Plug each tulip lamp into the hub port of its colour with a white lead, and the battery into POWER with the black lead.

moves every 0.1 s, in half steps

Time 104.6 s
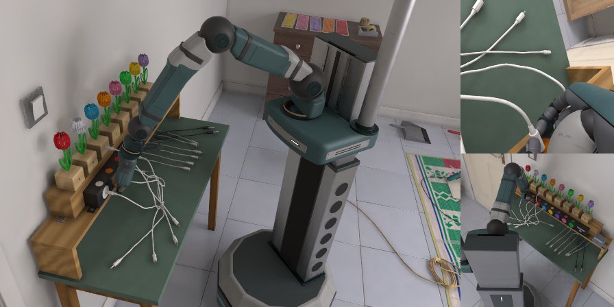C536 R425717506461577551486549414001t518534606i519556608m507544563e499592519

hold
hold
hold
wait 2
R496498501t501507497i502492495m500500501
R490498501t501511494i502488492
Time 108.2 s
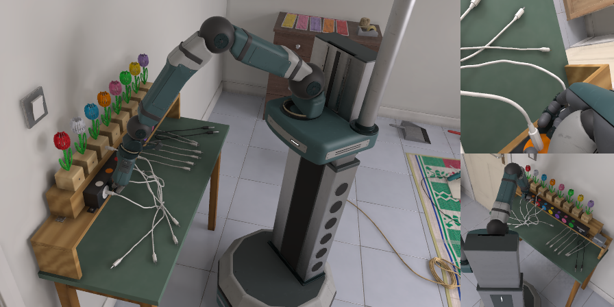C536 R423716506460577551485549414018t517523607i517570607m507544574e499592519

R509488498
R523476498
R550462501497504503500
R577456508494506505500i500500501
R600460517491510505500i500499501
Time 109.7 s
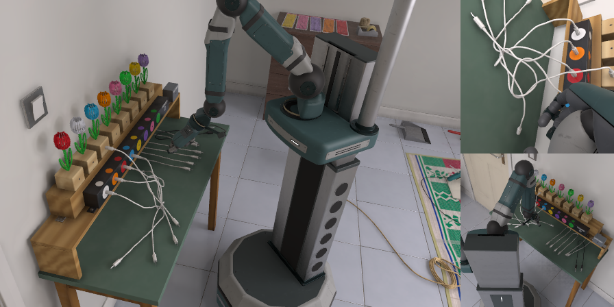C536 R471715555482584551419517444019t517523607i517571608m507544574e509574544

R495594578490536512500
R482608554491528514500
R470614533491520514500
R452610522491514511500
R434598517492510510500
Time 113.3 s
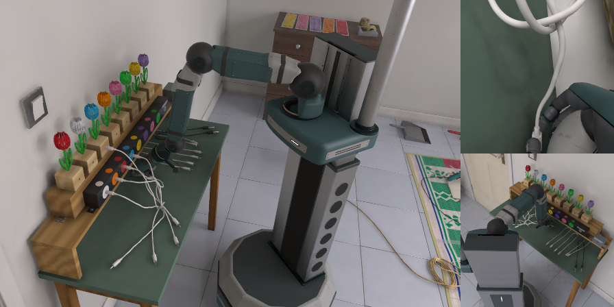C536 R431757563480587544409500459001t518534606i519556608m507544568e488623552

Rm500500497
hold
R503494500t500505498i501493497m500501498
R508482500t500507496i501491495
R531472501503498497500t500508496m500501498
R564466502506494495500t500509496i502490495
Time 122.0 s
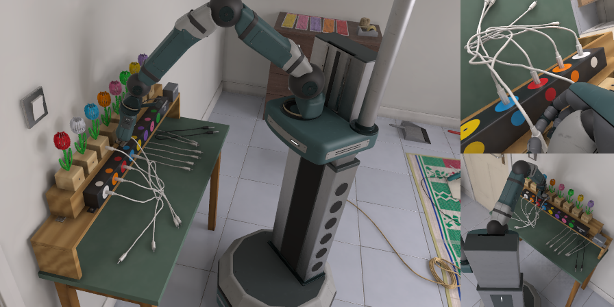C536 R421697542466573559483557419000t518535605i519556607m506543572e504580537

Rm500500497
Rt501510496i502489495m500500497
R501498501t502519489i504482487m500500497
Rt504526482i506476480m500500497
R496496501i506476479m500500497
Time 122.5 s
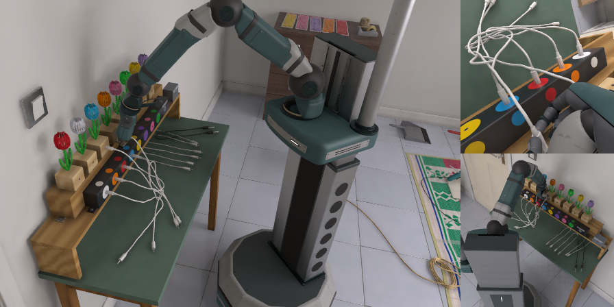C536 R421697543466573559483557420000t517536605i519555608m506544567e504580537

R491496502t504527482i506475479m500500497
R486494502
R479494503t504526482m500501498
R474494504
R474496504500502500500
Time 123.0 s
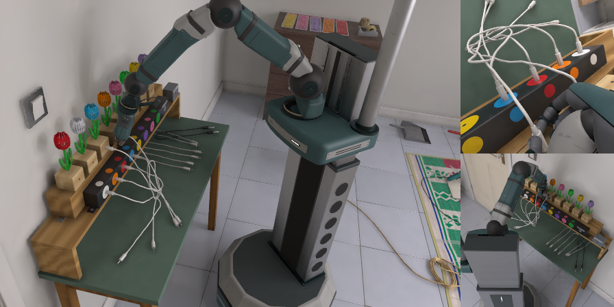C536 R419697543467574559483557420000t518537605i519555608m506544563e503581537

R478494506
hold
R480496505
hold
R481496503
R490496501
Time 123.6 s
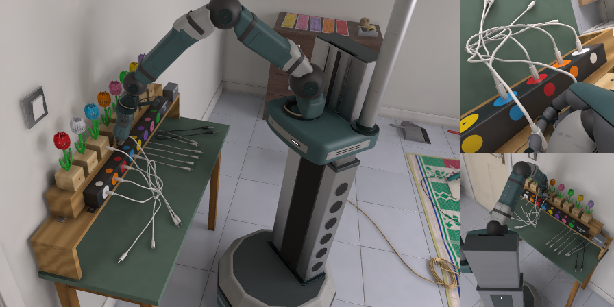C536 R419696543467574559483557420000t519537604i519555608m506545563e503582537

R499496499500500503500
R501496499
R503496497
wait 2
Rt503520487i505479485
Rt501507496i502492496
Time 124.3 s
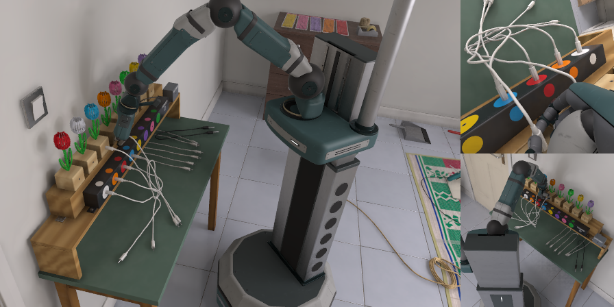C536 R420696543467573559483557420000t518537605i519556609m506544563e504580537

Rt500499500i500501500
Rt500497500i500503499
Rt500495500i499504499
Rt498483500i497517498m500499505
Rt498486501i497518498m500500506
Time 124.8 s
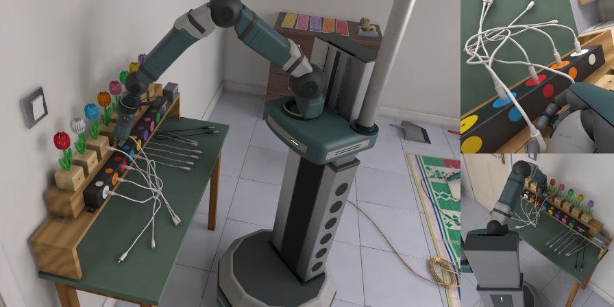C536 R420696543466573559483557420015t517525606i518568608m506544566e504580537

Rt499491501i498511499m500500506
Rt500499500i500502500m500500506
Ri500498501m500499505
hold
Ri500499500m500500502
R503498500
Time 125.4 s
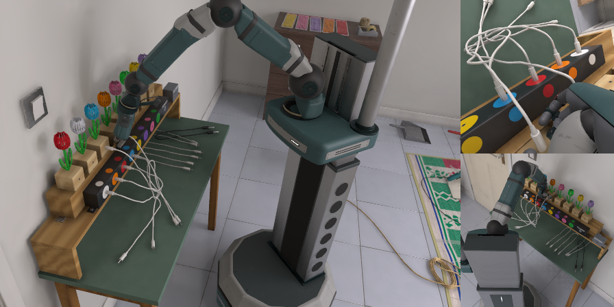C536 R420696543467573559483557420022t517521606i516573608m506543574e504580537

R511490498
R526480496499504501500
R557476494493514504500
R587478494488524505500
R608486494485532508500
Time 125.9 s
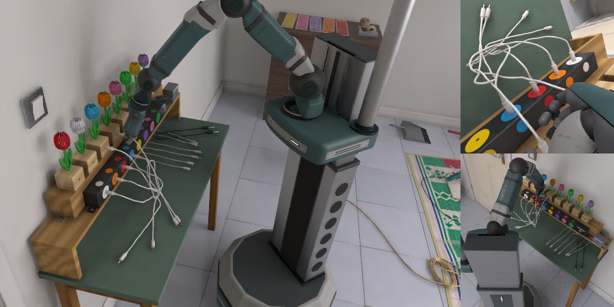C536 R432692542470575559473553419022t517521606i517573608m506543574e512571537

R618498496483538508500
R620512501478548509500
R616524508474556510500
R600536520468566513500
R579546533464576514500
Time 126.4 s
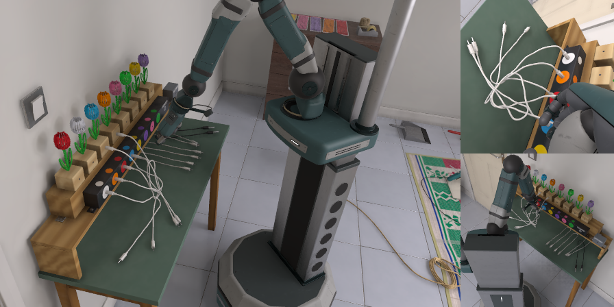C536 R464696543489586550432530433022t517521606i517573608m506543574e524561539

R556554544460582515500
R540558550460582518500
R527560554459582521500
R517562557458582522500
R511566560456582523500
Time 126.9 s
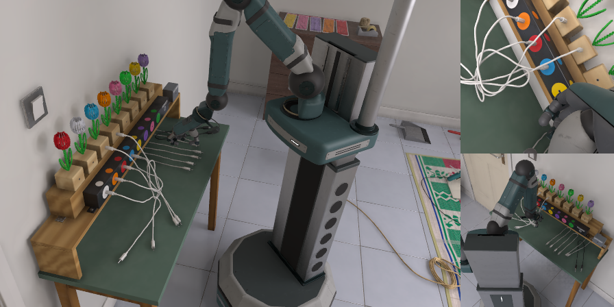C536 R474712555499599515400500497022t517521606i517573608m506543574e512572550

R506570563456580526500
R506572563457578531500
R504576561456574532500
R503582557456570535500
R502588552454566536500
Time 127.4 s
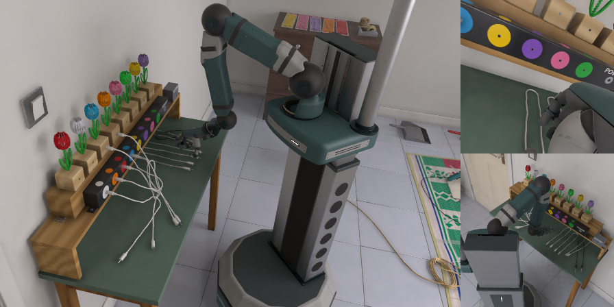C536 R474732569470594482426489567022t517521606i517573608m506543574e498601567

R502592544457560536500
R503592536462550532500
R502572523475532523500
R499546511485518513500
R500522506
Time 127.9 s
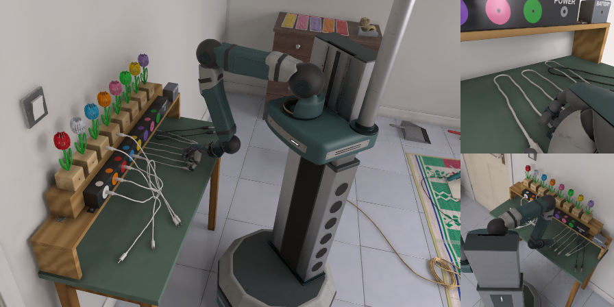C536 R473752576440576474460500591022t517521606i517573608m506543574e495630575

R501508501499502501500
R501500501
hold
R499500501t500504500i500495500
R499504501
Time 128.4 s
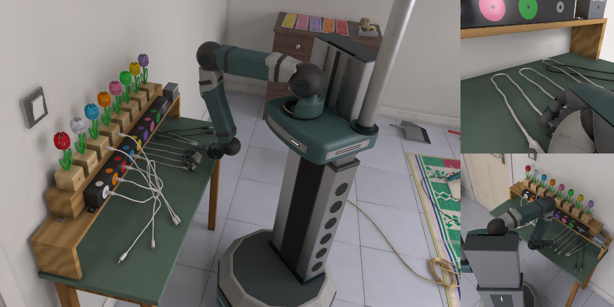C536 R473753576439575474460500592021t517522606i517572608m506543574e495631576

R499510501t500504500i500495500
R499514501i500495500
R499518501t500502500i500495500
R499520501t501502500i501495500
R500520500t501503500i501495500
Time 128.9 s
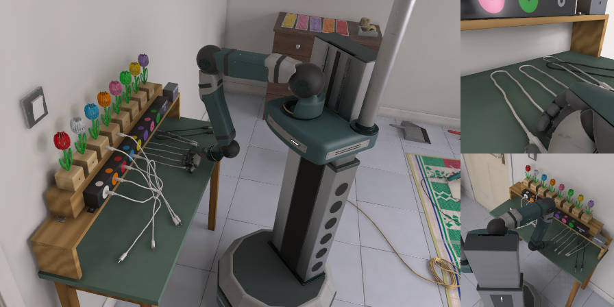C536 R473756577439575474460499592011t517527606i518564608m506543574e495635576

R500520497t501503500i501495500
Rt500504500i500495500
R499518493t500504500i500495500
Rt500504500i501495500
Rt500504500i501495500
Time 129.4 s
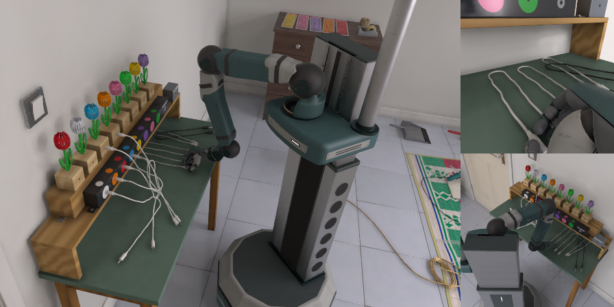C536 R473757578440576476460497592003t518532606i518558608m506542572e495635577

Rt500500499i500499499
Rt500501498i500498497m501501500
R498518489494500500500m501500498
R496516487499494490500t500503499i500496499m501500497
R495516483502486479500m501500497
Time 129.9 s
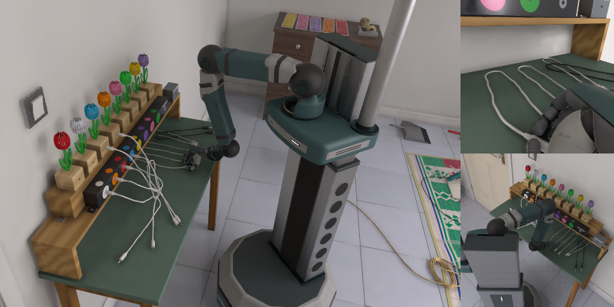C536 R473757578443578476458497591001t518533606i519556607m506543570e495634577

R493514477511472468500m501500497
R491510476519460461500m501500497
R488508475525452459500
R490504480529446463500m500501498
R491500484533442468500
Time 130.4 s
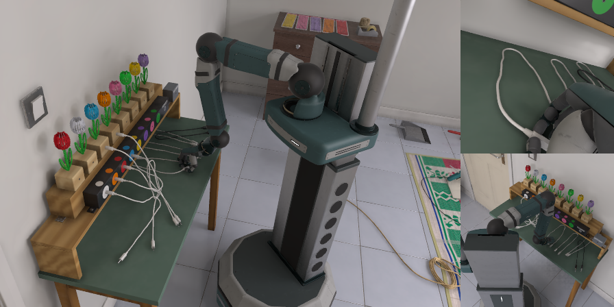C536 R473759575481596481427499568000t518534606i519556608m507543566e494622573

R492500485537438472500
R492500485539436478500
R495500488540436482500
R496502490543436488500
R498502491546438494500
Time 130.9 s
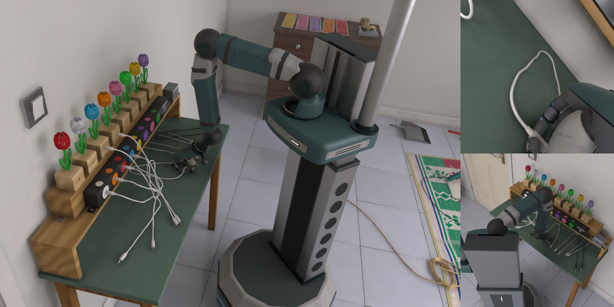C536 R472758574502599515401499515001t518534606i519556608m507544565e493618568

R499502493547440498500
R502502493548444502500
R503502494549450509500
R503504494547456514500
R503504497539468513500
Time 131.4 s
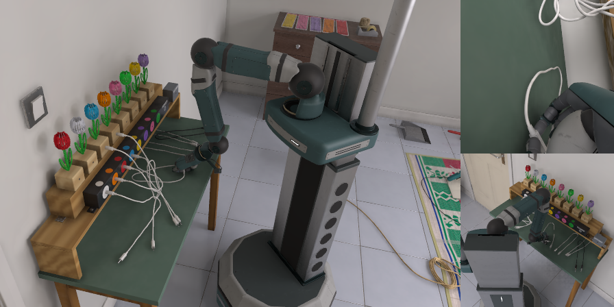C536 R471757573480582553406499465001t518534606i519556608m507544565e490625564

R503504500529478511500
R503504500517488506500
hold
hold
R496488498500498497500t500502499i501495497
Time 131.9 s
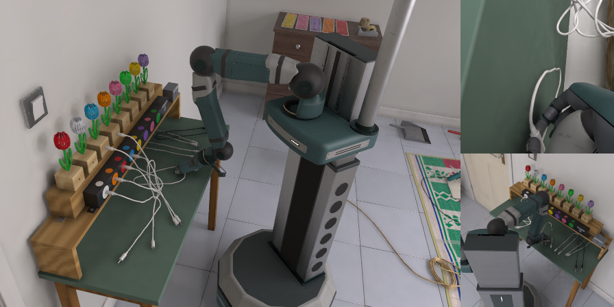C536 R471757573470573562410500456001t518534606i519556608m507544565e490630563

R486472497502496496500t500505498i502492496
R461452490506486486500t500505497m500501499
R436436480511476474500t500503498i501495497m500501498
R424426467515464462500t500502499
R427420455519456456500t500503499i500495497
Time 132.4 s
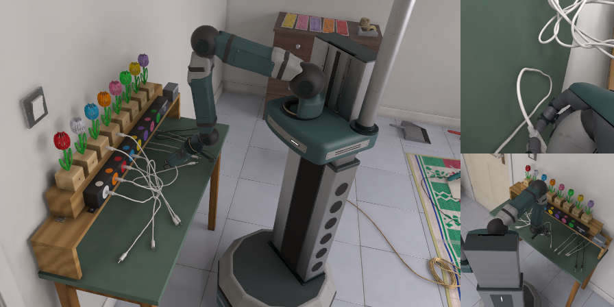C536 R459743569472573562422521441001t518534606i519555608m507545563e492608556

R440416449519450453500t500504498i501494496
R453418445519448453500t500505498i501493496
R456422451516450455500t500506497i501492495
R457428461512456460500
R464444476508470471500i502492495
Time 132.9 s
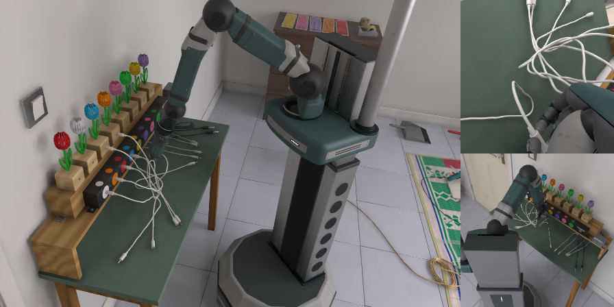C536 R445722556473574562471556422001t518534606i519555608m507545563e501585544

R473466492504484483500t501506497
R486486499
R496496501t501503498i501494496m500500499
R500500500t500501499i500496498
R500500500500500500500
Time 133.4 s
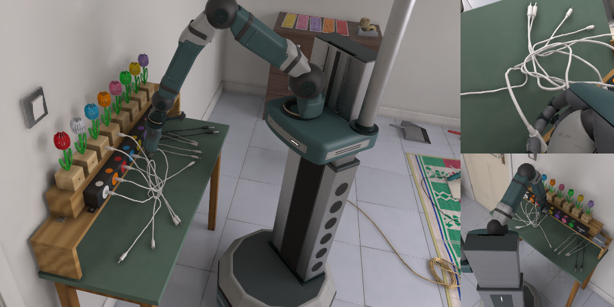C536 R442717555474574562481559421001t518534606i520555608m507545562e502583543

Rm500500501
R497502500
R494504500
R492504500
R490502501
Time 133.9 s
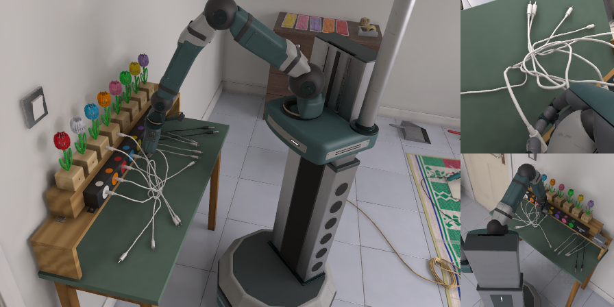C536 R441717555474574562482559421001t518534606i519556608m507545563e501584543

R489500502t500503499i501495498
R489500502
R490500501500500497500
R493498501
R494496500500498497500
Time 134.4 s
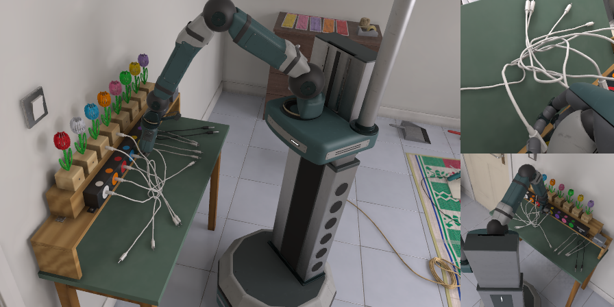C536 R438717556475575562482559421001t518534606i520556608m507545563e500586543

R496496501500498494500
R496498501t500504498i500494497
R493500501t500505498i500493497
Rt500506497i501492496
Rt500507497m500500499
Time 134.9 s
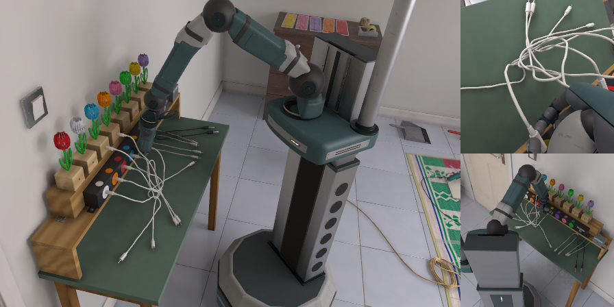C536 R437717556476575561485560421001t518534606i519555609m507545563e500586543

Rt501508496i502491495
Rt501509496i502490495
Rt501512494i502488492m500500501
R496500501t502520488i502481486
R491500502t502522486i501479484
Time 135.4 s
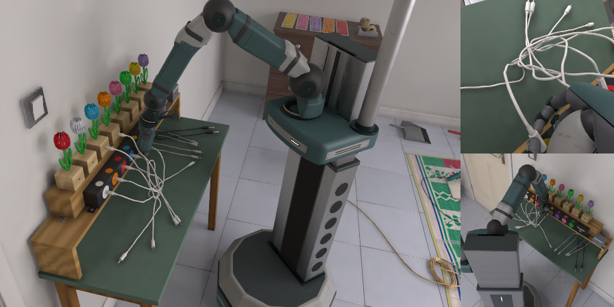C536 R437717556476575561485560421000t518535606i519554608m507545563e500586543

R486500502t503525484i505477482
R481498503t504527482i506475479m500500499
R477496505t504528480i506474477
R474496504
hold
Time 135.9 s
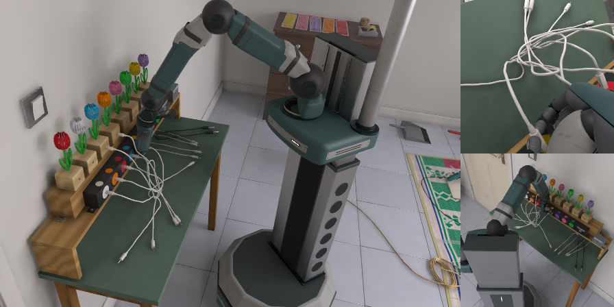C536 R435717556477575562485560421000t519536605i519554608m507545563e499588544

hold
R481496503500502503500
hold
hold
R490496501
R499496499
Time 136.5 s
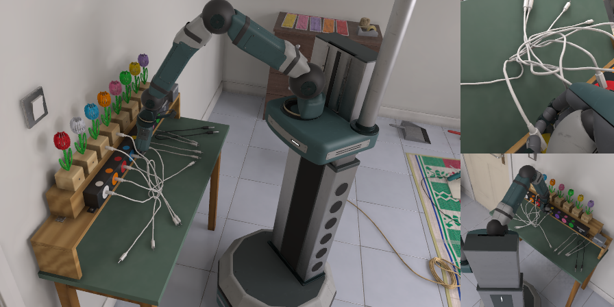C536 R435717557476575562484560421000t519536605i519555608m507545563e499588544

R501498499500500500500
R503498497
hold
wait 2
Rt502520488i504482485m500499503
Rt499502498i500501496m500498507
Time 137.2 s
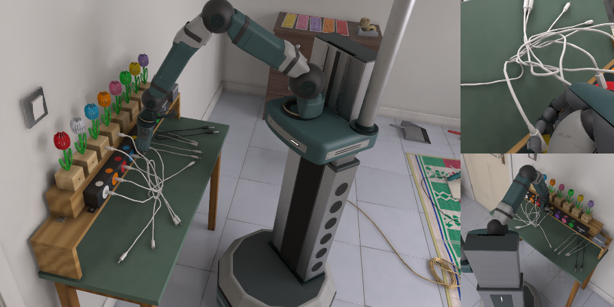C536 R435717556476575562484559421000t518536606i519555609m507544564e499587544

Rt499489502i498516499m500499507
Rt498485501i498518499m500500507
Rt499486500i498517500m499501506
Rt499493500i499507500m499500507
Ri499505500
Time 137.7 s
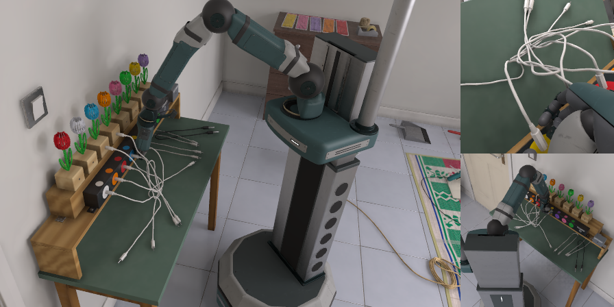C536 R435717557476575561484559421022t517521606i517572607m506544576e499587544

Rm500500503
hold
R503496497
R510488496500502500500m500500499
R523478495499506501500i499504501
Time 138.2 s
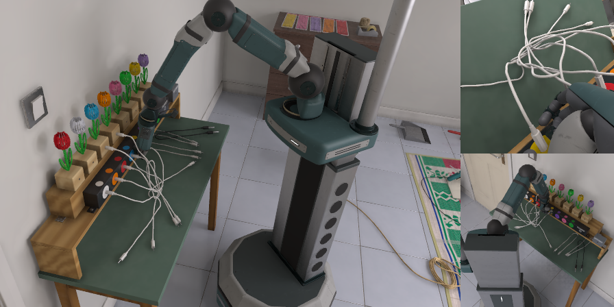C536 R437715556477575562484559421023t516521607i517573607m506544577e500586544

R553474495496516504500m500500498
R582476498493530507500m500500498
R603490503488542508500i500498500
R611504512485552511500
R605516523482566513500t500501500
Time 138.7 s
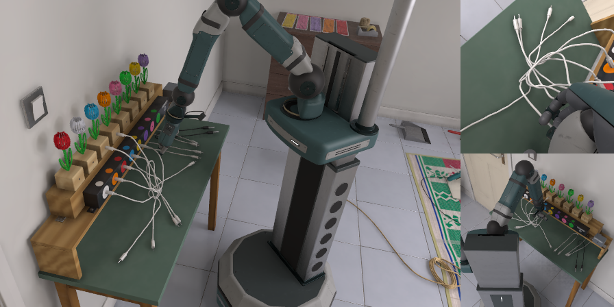C536 R462713558492580559451548428023t516520607i516574608m506544575e509574545

R595524536477578516500i500498500
R574530552475584517500
R555534561474588519500
R539536567473590521500
R531536572472592523500
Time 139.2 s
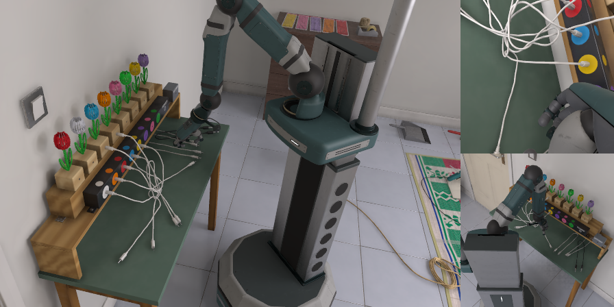C536 R479722571516594532404522482022t516521607i516572608m506544575e509577558

R525536575472590526500
R519538577472588528500
R515542576472586531500
R515548576473584533500
R515556573473582536500
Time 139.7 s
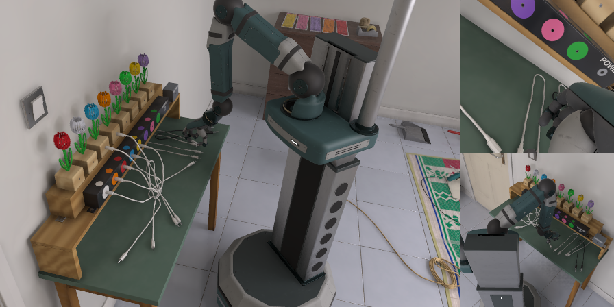C536 R483734589499600495418502558022t516521607i516572608m506544575e507591577

R515562567473578536500
R513572556476568536500
R509576543479558533500
R507562526485538525500
R505542512492520512500
